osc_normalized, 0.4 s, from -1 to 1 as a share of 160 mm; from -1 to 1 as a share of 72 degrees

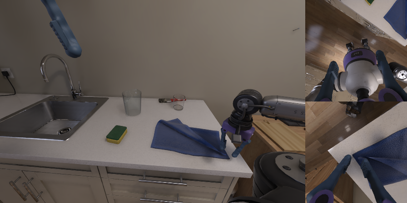R 180 -513 45, 0 0 -100, 100 -2 0, 28. L 306 -32 417, 0 0 -100, 0 -100 0, 100. Camera 110 -59 422, 69 -58 -44, -64 -77 0

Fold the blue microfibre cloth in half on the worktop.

[0.461, -0.078, 0.237, -0.002, -0.002, -0.152, 0.38, 0.000, 0.000, 0.000, 0.000, 0.000, 0.000, -1.00]
